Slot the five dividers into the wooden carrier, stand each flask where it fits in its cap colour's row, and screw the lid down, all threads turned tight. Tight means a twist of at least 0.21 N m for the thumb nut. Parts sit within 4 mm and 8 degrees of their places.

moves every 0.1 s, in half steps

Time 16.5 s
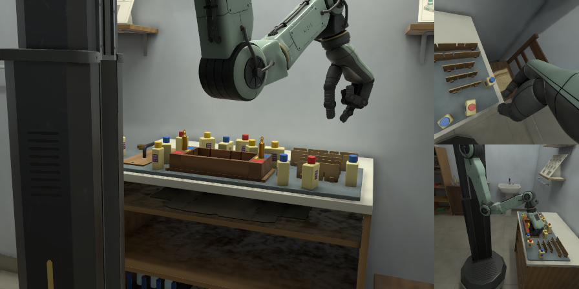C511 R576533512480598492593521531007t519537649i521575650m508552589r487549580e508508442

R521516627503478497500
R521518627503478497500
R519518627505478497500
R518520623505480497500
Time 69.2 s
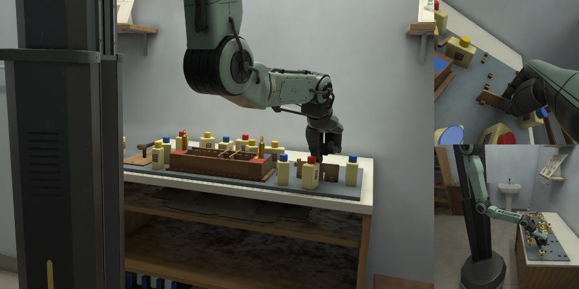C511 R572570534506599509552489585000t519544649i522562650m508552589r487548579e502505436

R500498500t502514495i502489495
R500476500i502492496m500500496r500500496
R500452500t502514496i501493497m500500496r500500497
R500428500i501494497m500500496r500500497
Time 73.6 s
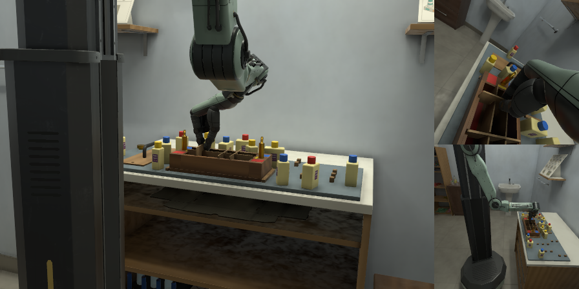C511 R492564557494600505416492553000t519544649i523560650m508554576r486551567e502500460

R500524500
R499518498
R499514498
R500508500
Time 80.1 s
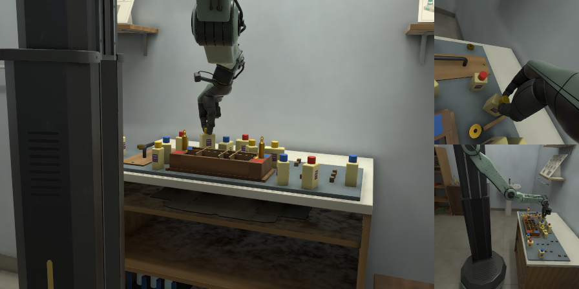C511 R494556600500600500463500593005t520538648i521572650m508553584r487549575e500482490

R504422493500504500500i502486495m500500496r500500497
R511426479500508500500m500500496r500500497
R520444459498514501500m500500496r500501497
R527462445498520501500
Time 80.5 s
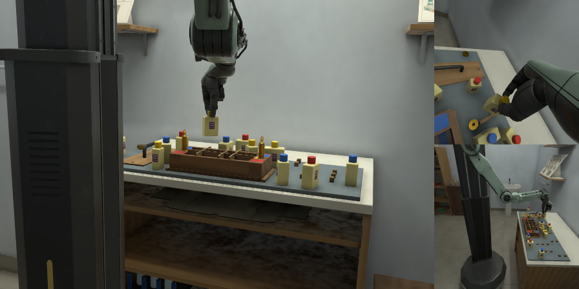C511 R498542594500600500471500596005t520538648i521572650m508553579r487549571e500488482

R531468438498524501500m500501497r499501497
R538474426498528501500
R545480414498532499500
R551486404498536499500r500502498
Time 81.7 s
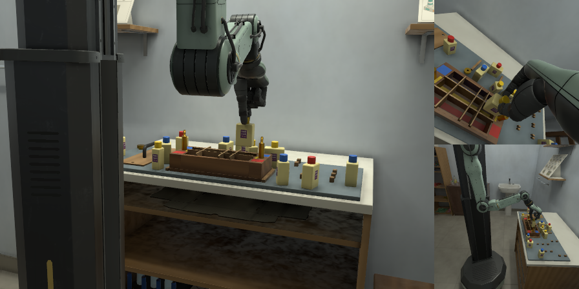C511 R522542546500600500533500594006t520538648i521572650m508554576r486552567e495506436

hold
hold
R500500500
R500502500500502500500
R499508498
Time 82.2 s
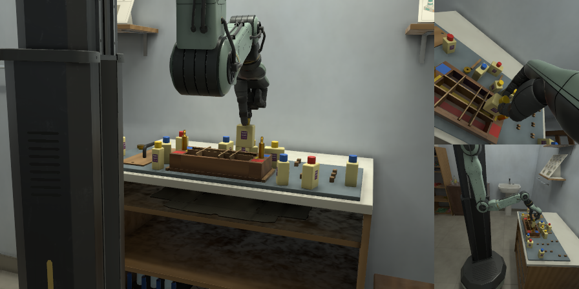C511 R522542546501600500533500594006t520538648i521572650m508554576r486552567e495506435

R499518496
R499528496502500499500
R499536498
R499540498
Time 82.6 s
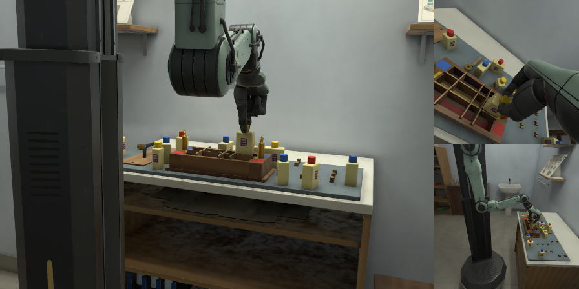C511 R522548546501600500534500594006t520538648i521572650m508554576r486552567e494506433

R500540500
R502538499
R502534499
R500526500
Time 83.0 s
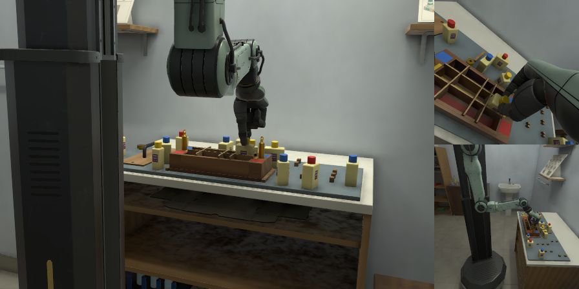C511 R523557546501600500534500594006t520538648i521572650m508554576r486552567e494506432

R499518498
R499510498
hold
R500500500
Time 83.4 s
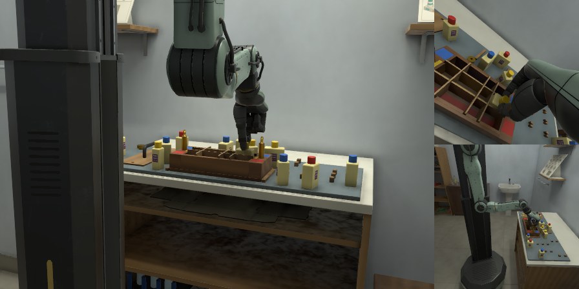C511 R522559545501600500534499594006t520538648i521572650m508554576r486552567e494506432

hold
Rt502511497i502490497
Rt501504499i501497499
Rt500499500i500501500
hold
Rt500499500
Rt500499500i500501500
Rt500497500i499503500
Rt500493500i499508500m500499503r500498504
Rm500497505r500497507
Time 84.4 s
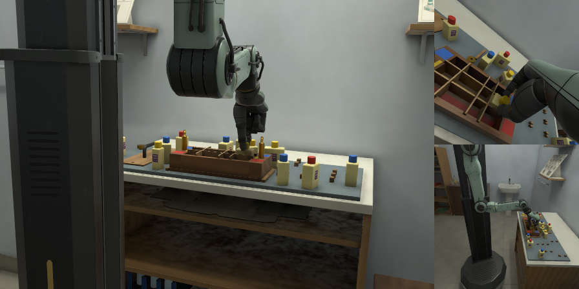C511 R522559546501600500534499594013t519533649i521577650m508554577r486552568e494506432

Rt500497500m500499509r500497508
Rm500501506r500498507
Rm500500504r500499506
Rm500500503r500500504
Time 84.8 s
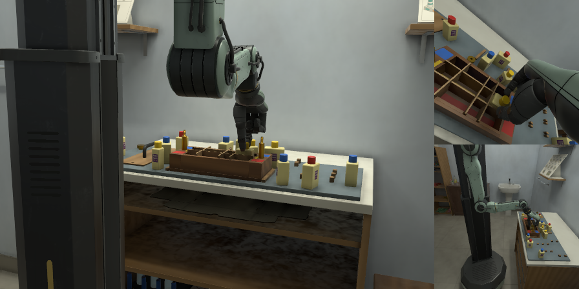C511 R522559546501600500534499594018t519530649i520583650m508553585r486548577e494506432

hold
R500496500m499500503
R500476500m499500503
R503452503
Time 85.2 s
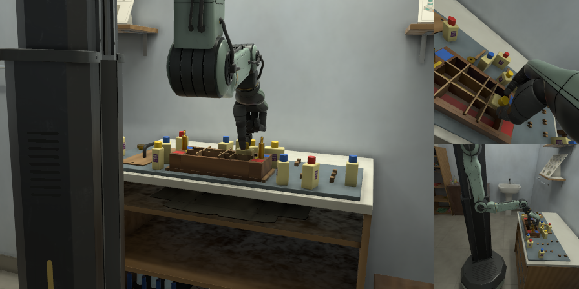C511 R522557545501600500534499594018t519530649i520583650m508552588r486548579e494506432

R525444522500496500500m500501501
R549452545500492500500
R571472564498488501500
R583492573498486501500
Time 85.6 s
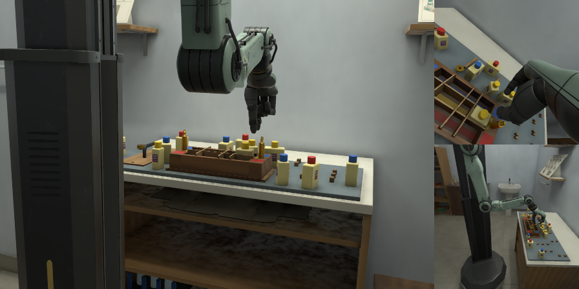C511 R532547554501600500528500596018t519530649i520583650m508552589r486548579e499504444

R578508568500488500500
R559520553500492500500
R535528530500494500500
R516530512
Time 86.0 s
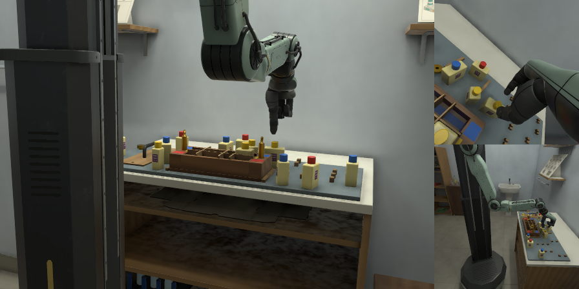C511 R546551566500600499521501598018t519530649i520583650m508552589r486548579e508499458

R505520503
hold
hold
R498520501
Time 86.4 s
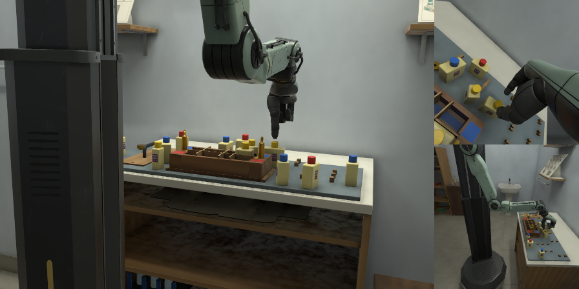C511 R546554567500600499521501598018t519530649i520583650m508552589r486548579e508499458

R498536501
R498536501
R498526501
R499514498
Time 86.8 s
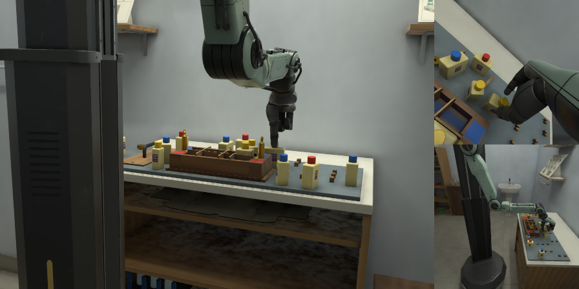C511 R546561567500600499521501598018t519530649i520583650m508552589r486548579e508499459

R499504498
hold
hold
Rt500503500i500495500
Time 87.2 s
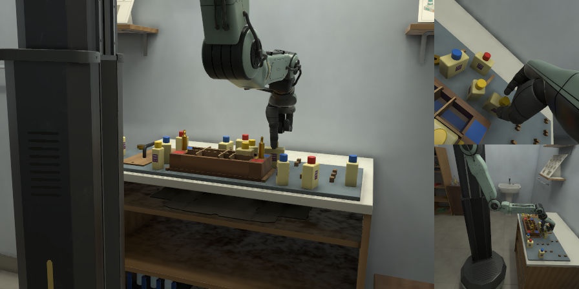C511 R546561567500600500521500598018t519530649i520583650m508552589r486548579e508499458

Rt500505500i500494500
Ri500494500
Rt500504500i501494500
Rt500504500i501494500
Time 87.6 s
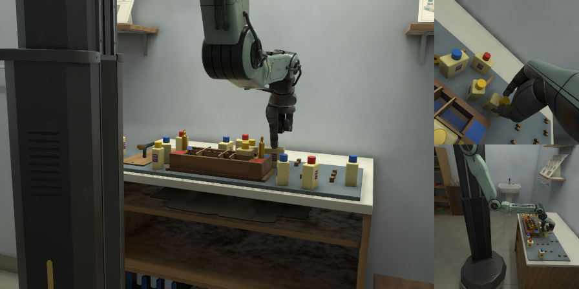C511 R546561567500600500521500598009t520535649i521575651m508553589r486548579e508499458

Rt500504500i501494500
Rt500499500i501494500
Rt500504499i500495498
Rt500510497i501491496m500500497r500500497
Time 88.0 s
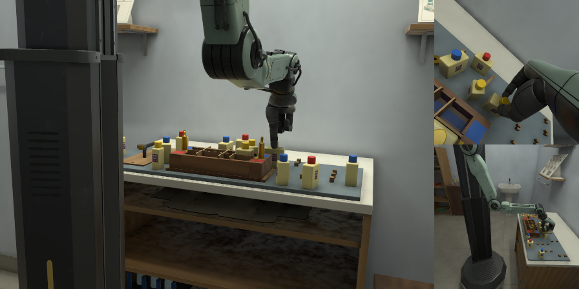C511 R546561567500600500521500598007t520535649i521571650m508553589r486548579e508499458

Rt501516495i502488495m500500496r500500496
R500486500
R500462500t502514496i502487496m500500496r500500497
R500438500i502486496m500500496r500500497
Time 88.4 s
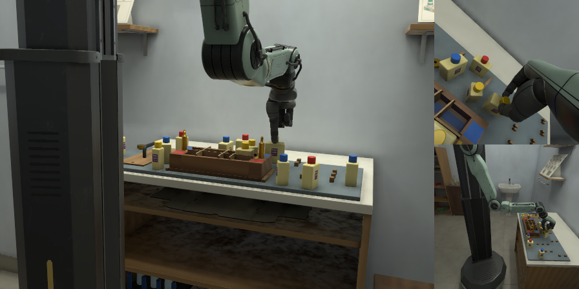C511 R546556567500600500521500598005t519538648i522572650m508553584r486548575e508499458

R498418501500502500500t502514496m500500496r500500497
R478410495m500500496r500501497
R442416484500504500500i502486495m500500496r500501497
R410438474498506501500r500501497
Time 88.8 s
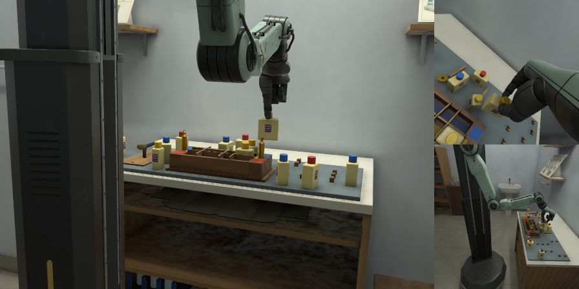C511 R537538565501600501523499597005t519538648i522571650m508553579r486549571e505500456

R392464467498508501500m500500497r500501497
R386486466498510501500
R384502467498508501500t503514496m500501497r500501498
R395514470498506501500
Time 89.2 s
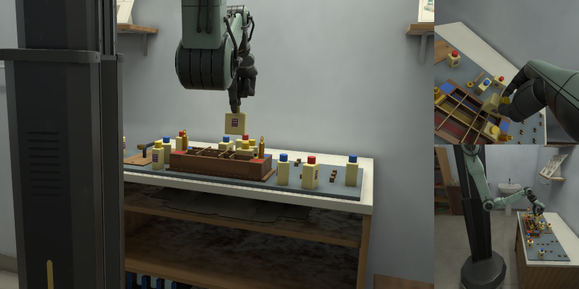C511 R512535557501600500530500595006t519538648i522571650m508554576r486551568e496504447

R415522475499506502500
R440526483499504502500
R464530491499502502500
R484526496
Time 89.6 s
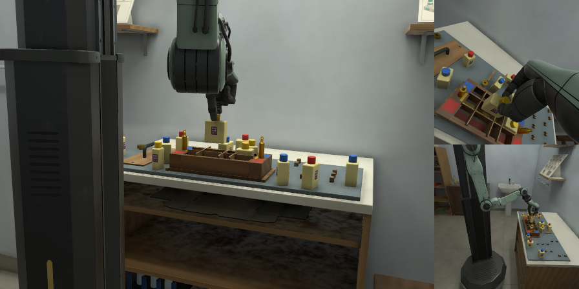C511 R501541554500600499533501594006t520537648i522571650m508554575r486551568e493505441

R495512497500500500500
hold
hold
hold
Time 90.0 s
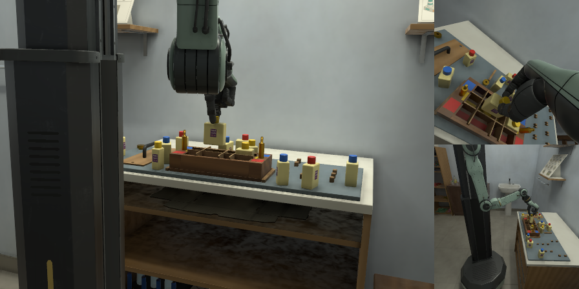C511 R500542554501600499533500595006t520537648i522571650m508554575r486551568e493505440

R499508498504504499500
R499518498506508498500
R499528498504508499500
R499534498
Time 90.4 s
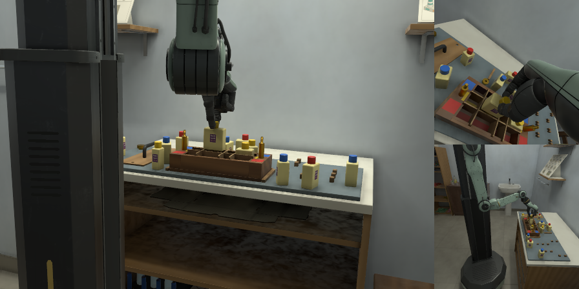C511 R500547554501600502537498593006t520537648i522571650m508554575r486551568e492505438

R499540498
R500540500
R500538500
R500532500
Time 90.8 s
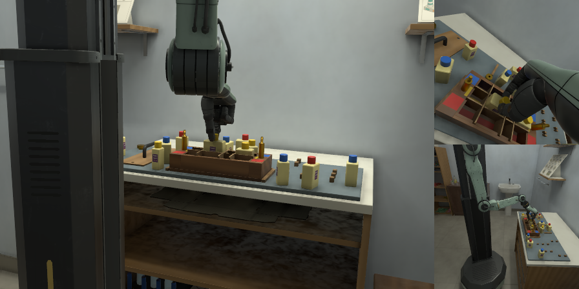C511 R500556554501600502537498593006t520537648i522571650m508554575r486551568e492506437

R500524500
R500518500
R499510498
hold
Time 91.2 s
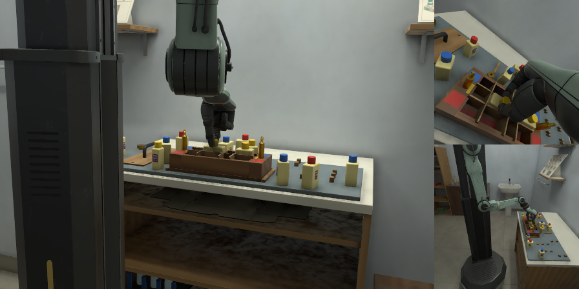C511 R500559553501600502537498593006t520538648i522571650m508554575r486551568e492506436

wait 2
Rt501507498i501493498
Rt500499500i500499500
R500502500i500501500
hold
Rt500499500i500501500
Ri500501500
Rt500495500i499505500m500500501r500500501
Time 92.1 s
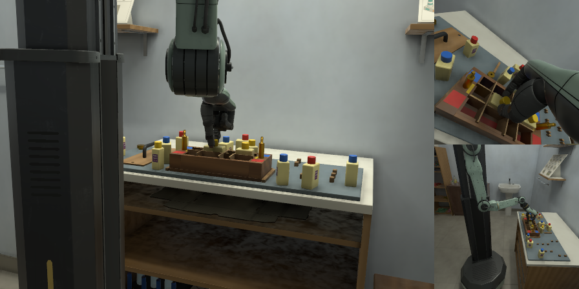C511 R500559553501600502537497593009t519535648i521573650m508554575r486551568e492506436

Rt500493500i498510499m500500502r500498506
Rm500498509r500499506
Rt500498500i499505500m500499506r500499507
Rm500499509r500499506
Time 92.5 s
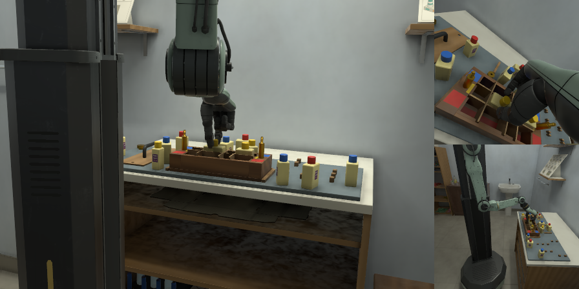C511 R500559553501600502537498593020t519529648i520583650m508552582r486549574e492506436

Rm500500506r500499505
Ri500499500m500500506r500499504
Rr500500502
R500488500
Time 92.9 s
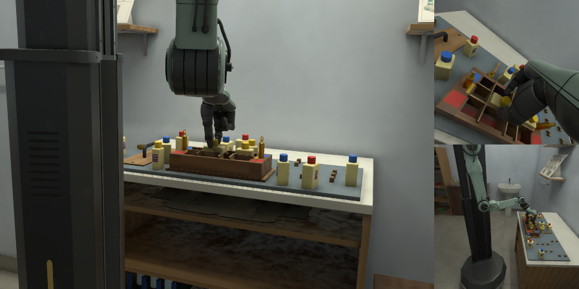C511 R500559553501600502537497593019t519530648i520583650m508552589r486548579e492506436

R500468500
R505448505500502500500
R515436509500508500500
R537446523498520501500
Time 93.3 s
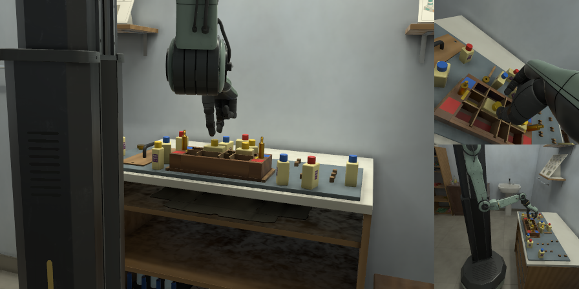C511 R502549554501600503540497592019t519530648i520583650m508552589r486548580e492505438

R569470542498534501500
R587492554498544501500
R589508555496546501500
R579518547498542501500
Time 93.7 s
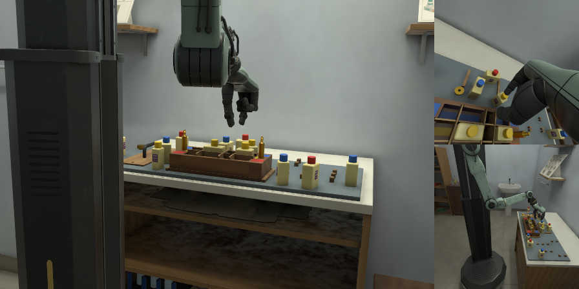C511 R519546565500600500565500576019t519530648i520583650m508552589r486548580e495502454

R564526537500534500500
R543530524500522500500
R521532511499512498500
R507526504
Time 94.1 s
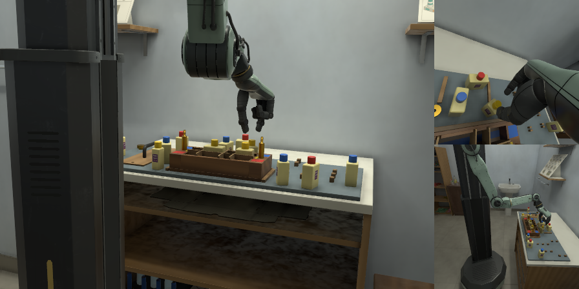C511 R529552571500600499578501562019t519530648i520583650m508552589r486548580e497499463

hold
R500500500502500499500
hold
hold
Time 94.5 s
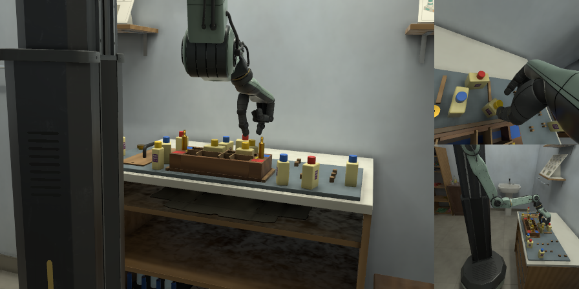C511 R529554571500600500579500562019t519530648i520583650m508552589r486548580e497499463

R500520500
R500536500
R500536500
R500526500
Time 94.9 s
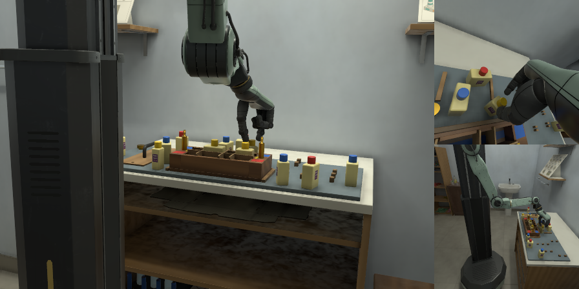C511 R529560571500600500578500562019t519530648i520583650m508552589r486548580e497499463

R500514500
hold
hold
Ri500498500
Rt500504500i501494500
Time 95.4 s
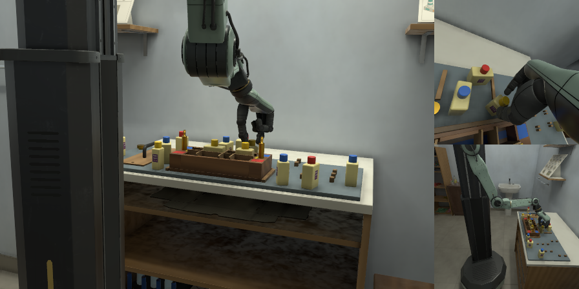C511 R529561571500600500578500562018t519530648i520582650m508552589r486548580e497499463

hold
Ri501494500
Rt500503500i500495500
Rt500503500i500495500
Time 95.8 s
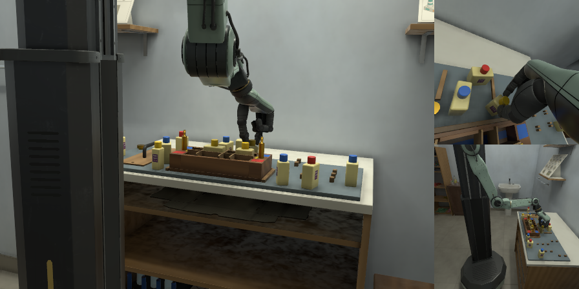C511 R529561571500600500578500562010t520534648i521575650m508552589r486548580e497499463

Ri500495500
Rt500503500i501494500
Rt500499500i500498499
Rt500504499i501495498m500500499r500500499
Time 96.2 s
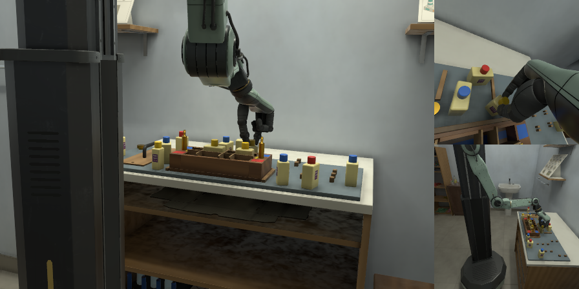C511 R529561571500600500578500562008t519534649i521572650m508552589r486548580e497499463

Rt501509498i502492497m500500496r500500496
Rt501512497i502490497
R500496500m500500496r500500496
R500474500t501511497i501490497m500500496r500500497
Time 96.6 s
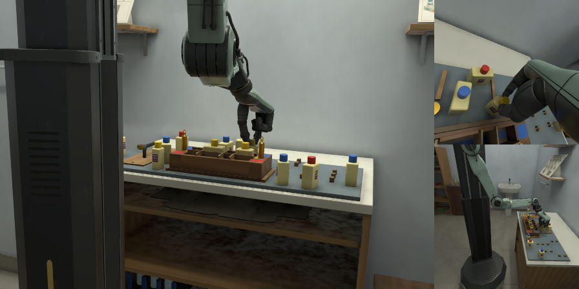C511 R529561571500600500578500562006t519537648i522571650m508553585r486548575e497499463

R496452499500496500500m500500496r500500497
R478436494500486500500i501489497m500500496r500501497
R457432487500474500500t502510498m500500496r500501497
R434438478500460500500
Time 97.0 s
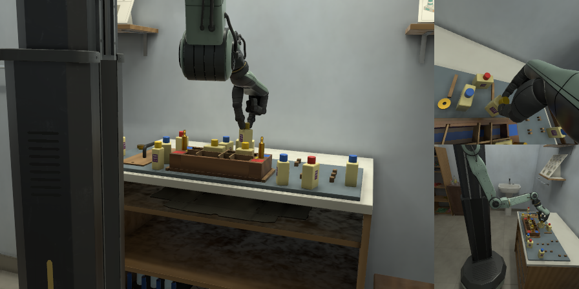C511 R523546569500600501568499573006t519536648i521571650m508553579r486549571e496500459

R418450472498448501500m500500497r500501497
R412460472498444501500
R410466472498442501500t502511497m500501498r500501497
R412476472498444501500
